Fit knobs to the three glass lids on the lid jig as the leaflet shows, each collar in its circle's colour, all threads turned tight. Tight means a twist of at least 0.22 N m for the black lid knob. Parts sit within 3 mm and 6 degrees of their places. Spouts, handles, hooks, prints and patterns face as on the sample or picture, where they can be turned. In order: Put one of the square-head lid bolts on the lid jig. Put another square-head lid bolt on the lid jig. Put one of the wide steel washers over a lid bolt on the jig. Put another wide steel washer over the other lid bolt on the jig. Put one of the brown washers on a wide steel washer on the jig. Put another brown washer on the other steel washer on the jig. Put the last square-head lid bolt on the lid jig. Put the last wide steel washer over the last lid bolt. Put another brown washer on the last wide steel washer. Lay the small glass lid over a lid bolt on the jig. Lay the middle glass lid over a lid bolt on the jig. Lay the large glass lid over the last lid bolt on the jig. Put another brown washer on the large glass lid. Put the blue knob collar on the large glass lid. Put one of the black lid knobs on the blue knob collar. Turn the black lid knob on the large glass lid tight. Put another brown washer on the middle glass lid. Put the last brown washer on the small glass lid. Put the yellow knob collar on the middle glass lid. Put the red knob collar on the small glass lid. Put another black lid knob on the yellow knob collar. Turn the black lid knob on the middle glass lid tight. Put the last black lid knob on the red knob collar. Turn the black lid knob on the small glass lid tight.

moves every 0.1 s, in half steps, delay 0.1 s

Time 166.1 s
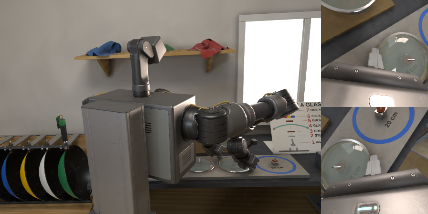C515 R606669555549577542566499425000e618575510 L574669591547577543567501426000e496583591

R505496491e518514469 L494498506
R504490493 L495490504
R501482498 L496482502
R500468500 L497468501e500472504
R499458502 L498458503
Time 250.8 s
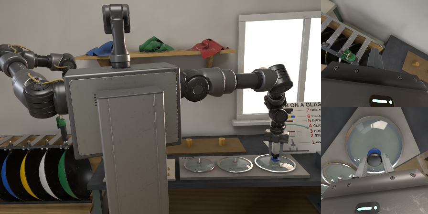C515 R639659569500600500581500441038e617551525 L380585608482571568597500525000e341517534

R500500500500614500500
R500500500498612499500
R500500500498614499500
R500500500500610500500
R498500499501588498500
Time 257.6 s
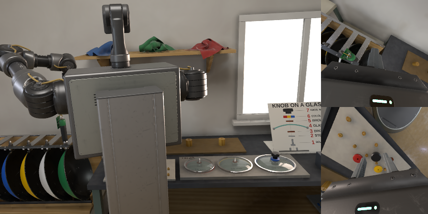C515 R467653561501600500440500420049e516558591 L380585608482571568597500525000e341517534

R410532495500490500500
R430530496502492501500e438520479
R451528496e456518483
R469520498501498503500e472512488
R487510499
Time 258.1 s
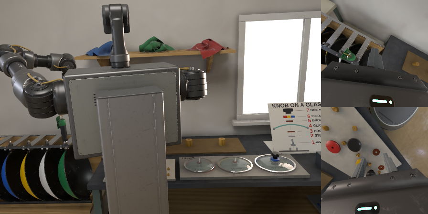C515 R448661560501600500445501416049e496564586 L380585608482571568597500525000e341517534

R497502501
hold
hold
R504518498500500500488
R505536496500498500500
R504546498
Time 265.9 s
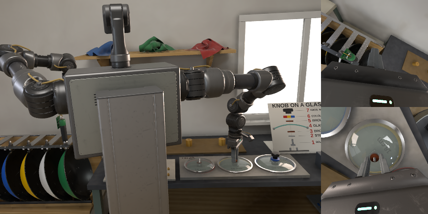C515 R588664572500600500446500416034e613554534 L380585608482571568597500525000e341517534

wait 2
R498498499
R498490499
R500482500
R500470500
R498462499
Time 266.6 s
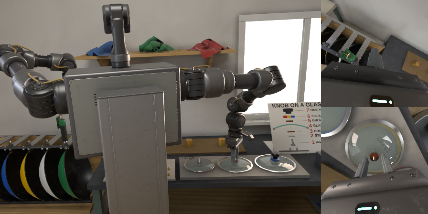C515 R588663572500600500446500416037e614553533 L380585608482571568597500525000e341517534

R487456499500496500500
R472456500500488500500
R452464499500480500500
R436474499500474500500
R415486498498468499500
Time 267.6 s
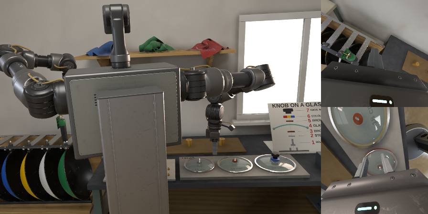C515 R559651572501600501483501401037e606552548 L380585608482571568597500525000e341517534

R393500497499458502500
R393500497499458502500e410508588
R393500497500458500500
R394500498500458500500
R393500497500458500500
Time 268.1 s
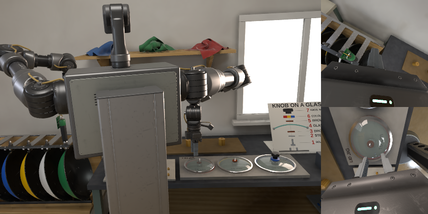C515 R533651571500600500519500402037e587554570 L380585608482571568597500525000e341517534

R393500497500458500500
R394500498500458500500e384504559
R394500498499458502500e385500548
R394498498499458502500
R393498497500458500500
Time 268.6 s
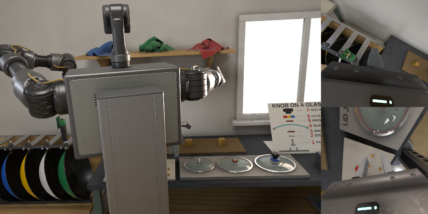C515 R507652570500600500553500415037e559557586 L380585608482571568597500525000e341517534

R394500498500458500500
R394500498500458500500
R394500498500458500500
R395500496500458500500
R393500497499458502500e393496497
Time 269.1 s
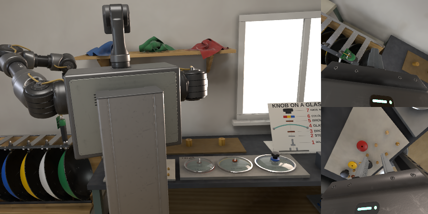C515 R480651570501600500580499440037e530558591 L380585608482571568597500525000e341517534

R393500497501458503500
R394502498502458501500
R396506499500458500500
R396516499500458500500
R399526498499460502500
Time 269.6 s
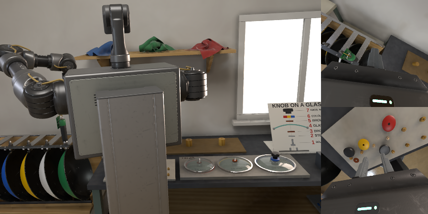C515 R451652569501600500597499476037e500558588 L380585608482571568597500525000e341517534

R411532496501464503500
R428530496502472501500
R447528499502478501500
R461524500500484500500
R479516499
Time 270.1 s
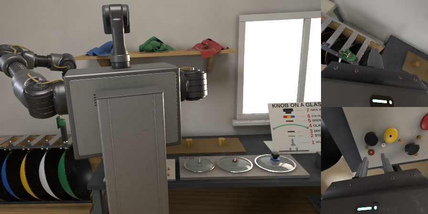C515 R433659569501600500600499500037e485562581 L380585608482571568597500525000e341517534

R493506500
hold
hold
hold
hold
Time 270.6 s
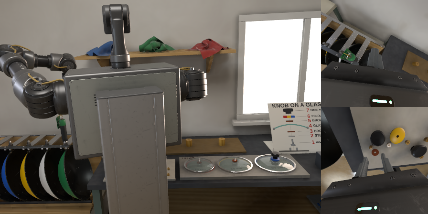C515 R430661569501600500600499504037e482563580 L380585608482571568597500525000e341517534

R502500501
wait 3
R502516497
R503536495
R503548495e496528491
R501546498e494526490
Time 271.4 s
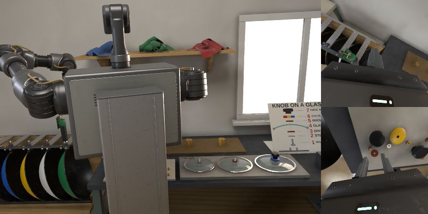C515 R431664569501600500600499504037e483565579 L380585608482571568597500525000e341517534

R500536500
R501526498
hold
hold
hold
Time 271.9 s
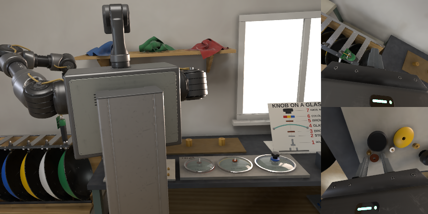C515 R431672568501600500600499504037e482570578 L380585608482571568597500525000e341517534

R500502500500500500484
hold
hold
hold
hold
hold
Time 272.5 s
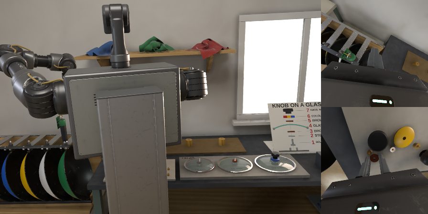C515 R431672568500600500600500504025e482570578 L380585608482571568597500525000e341517534

R503502499500500500500
hold
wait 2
R500488500
R500472500
R500452500
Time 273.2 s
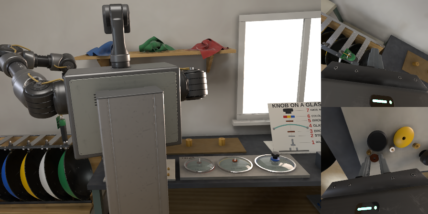C515 R431672568500600500600500504025e482570578 L380585608482571568597500525000e341517534

R502438501
R513428501
R527428502
R547440503
R565454504
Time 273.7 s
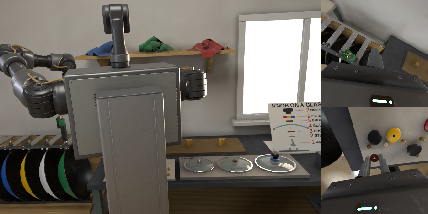C515 R433657568500600500600500504025e486560582 L380585608483571568597500525000e341517534

R586474505e577474532
R601488507e587480531
R611498505
R613500507
R613500507
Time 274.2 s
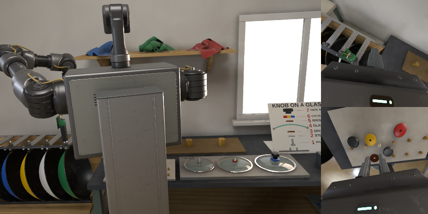C515 R455650570500600500600500504025e505554589 L380585608483571568597500524000e341517534

R615500506
R615500506
R617500507e615490499
R615500506
R617500507
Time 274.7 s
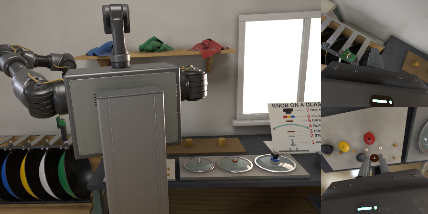C515 R486650572500600500600500504025e539552591 L380585608483571568597500524000e341517534

R615500506
R615500506
R613502507e621490458
R611506505
R611514505
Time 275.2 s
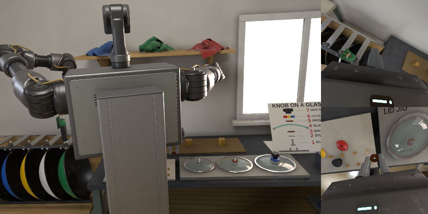C515 R512650573500600500600500504025e564551584 L380585608483571568597500524000e341517534

R606522505
R595526505
R579526505
R558524504
R540518503
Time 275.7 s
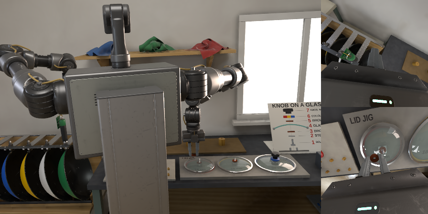C515 R537655574500600500600500504025e588553569 L380585608482571568597500524000e341517534

R520510502
R507504500
hold
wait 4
R497500501
hold
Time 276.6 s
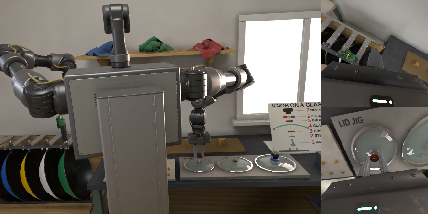C515 R542658574500600500600500504025e592554566 L380585608482571568597500525000e341517534

R498500499
hold
hold
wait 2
R503504499
R504508498
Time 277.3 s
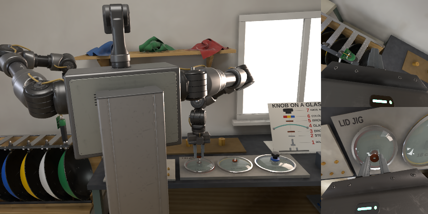C515 R542658574500600500600500504025e592554566 L380585608482571568597500525000e341517534

R502510497
R501510498
R500510500
R500510500e495502504
R500512500e494500506
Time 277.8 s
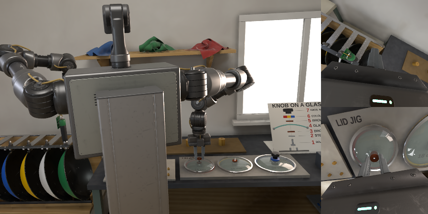C515 R542661574500600500600500504025e592556565 L380585608482571568597500525000e341517534

R500510500
R500510500
R500510500
R500512500
R500508500
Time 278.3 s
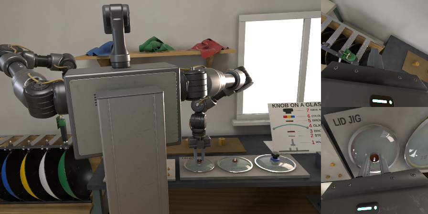C515 R542663574500600500600500504025e590557566 L380585608482571568597500525000e341517534

R500504500
hold
hold
R500500500500500500530
hold
hold
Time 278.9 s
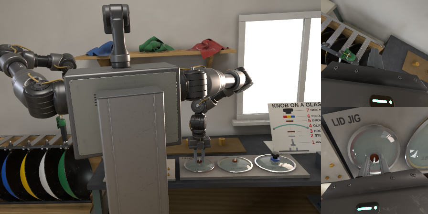C515 R542664574500600500600500504028e590557566 L380585608482571568597500525000e341517534

hold
hold
hold
R498498499
R500492500
R500482500
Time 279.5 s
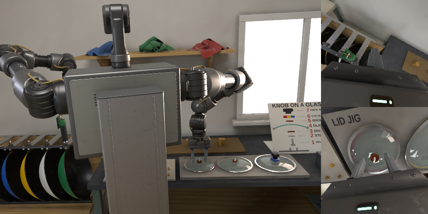C515 R542664574500600500600500504055e590557567 L380585608482571568597500525000e341517534

R500472500
R498464499
R489458498500504500500
R477458500500508500500
R461464503500514500500
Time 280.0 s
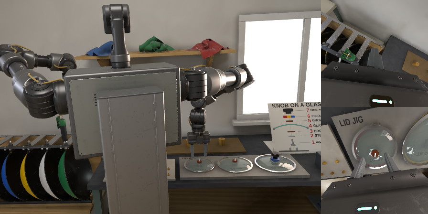C515 R541656574500600500600500502055e592554566 L380585608482571568597500525000e341517534

R447472503500522500500
R431484503500528500500
R416492504500534500500e420494560
R407498503498536499500
R405498504500538500500
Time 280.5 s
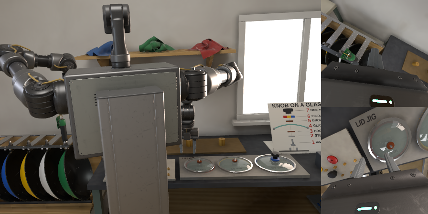C515 R525651575500600500598500480055e580551575 L380585608482571568597500525000e341517534

R403500503500538500500
R405500504500540500500
R405500504500540500500
R405500504500540500500
R403500503500540500500e400506524
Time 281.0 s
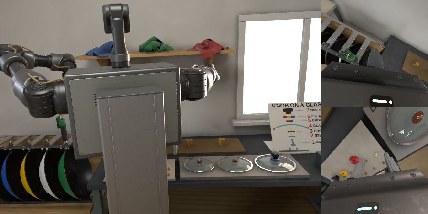C515 R501651576501600500586500449055e555553587 L380585608482571568597500525000e341517534

R404500505500538500500e403502519
R404500505500538500500e406502514
R404500505502538501500
R406502502502538501500
R405508504502540501500
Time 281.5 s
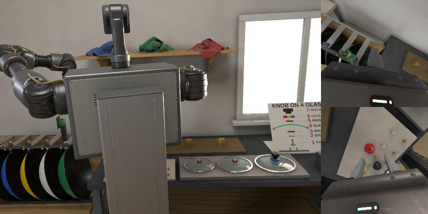C515 R477651577501600500565500424055e531554592 L380585608482571568597500525000e341517534

R407518503500538500500
R409526504500536500500
R419530503500532500500
R433532502501528503500
R452528502501520503500
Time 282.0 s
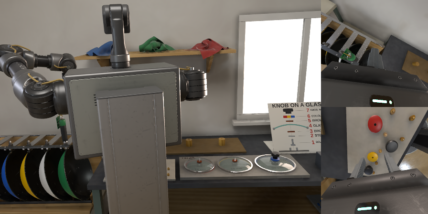C515 R455657578501600500538499408055e510561590 L380585608482571568597500525000e341517534

R467524501502514501500
R481514500500508500500
R493506500
hold
hold
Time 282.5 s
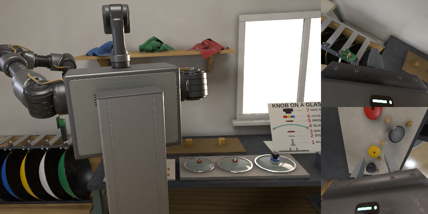C515 R449661578500600500529500404055e503566587 L380585608482571568597500525000e341517534

hold
hold
R503518499e497504498
R504536500
R503548499
R502548501
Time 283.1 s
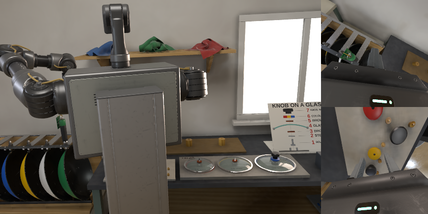C515 R450665579500600500530500405055e502567587 L380585608482571568597500525000e341517534

R500538500
R500524500
hold
hold
hold
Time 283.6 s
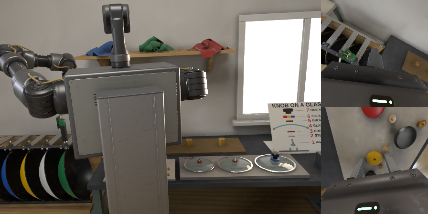C515 R450672579500600500530500405055e502572585 L380585608482571568597500525000e341517534

R500500500500500500484
hold
hold
hold
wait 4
R501488498
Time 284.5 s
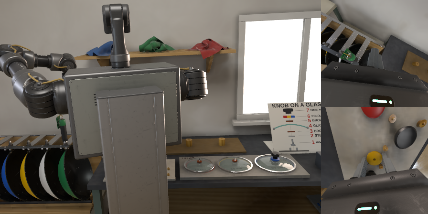C515 R450672579500600500530500405043e502572585 L380585608482571568597500525000e341517534

R500472500
R500450500
R503436499
R514428499
R531430500
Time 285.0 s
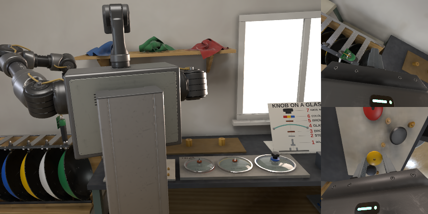C515 R450662578500600500530500405043e503567587 L380585608482571568597500525000e341517534

R552440498e550454518
R568454496e561446518
R589474495e572452515
R605488495e589466511
R617498495
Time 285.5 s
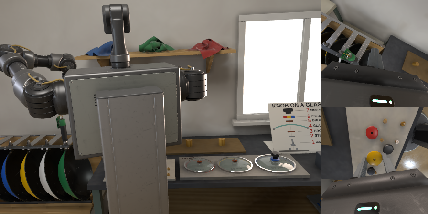C515 R466650578500600500530500405043e516555591 L380585608483571568597500524000e341517534

R617500495
R620502494
R618500493
R620500494
R618500493
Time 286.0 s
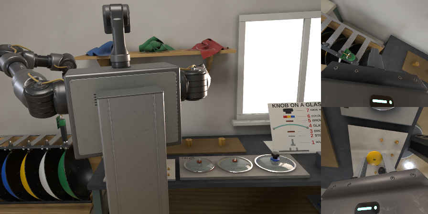C515 R495650576500600500530500405043e544553590 L380585608483571568597500524000e341517534

R618500493
R618500493
R620500494
R617500495
R617498495
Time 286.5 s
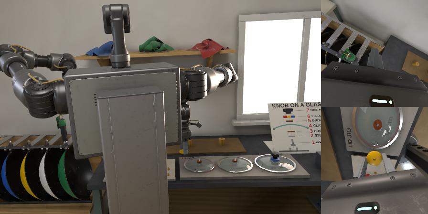C515 R525650575500600500530500405043e575552578 L380585608483571568597500524000e341517534

R617498495
R620500494
R617500495
R617502495
R615506494
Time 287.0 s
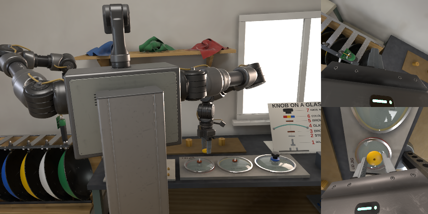C515 R554650574500600500530500405043e601551555 L380585608483571568597500524000e341517534

R615514494
R610522496
R598526496
R582526495
R559522498
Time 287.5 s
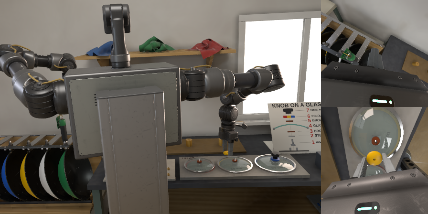C515 R581655572500600500530500405043e613552535 L380585608482571568597500524000e341517534

R540518499
R521510501
R508504498
hold
hold
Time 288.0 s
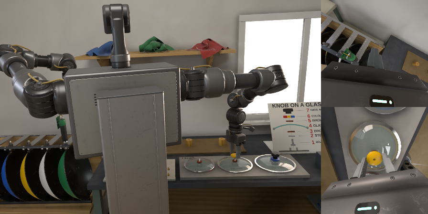C515 R588658572500600500530500405043e615552531 L380585608482571568597500525000e341517534

hold
R499502502
R499506502
R500510500
R500512500
R500512500
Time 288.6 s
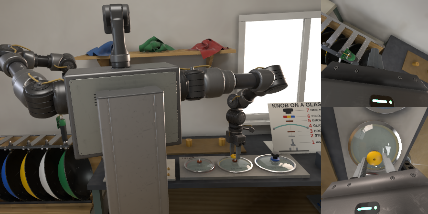C515 R588659572500600500530500405043e615552531 L380585608482571568597500525000e341517534

R498512499
R498512499
R500512500
R500510500
R500510500
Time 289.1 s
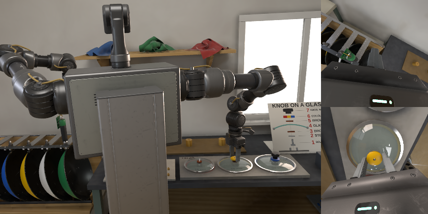C515 R588662572500600500530500405043e614553533 L380585608482571568597500525000e341517534

R500508500
hold
R500502500
hold
hold
R498500499500500500512
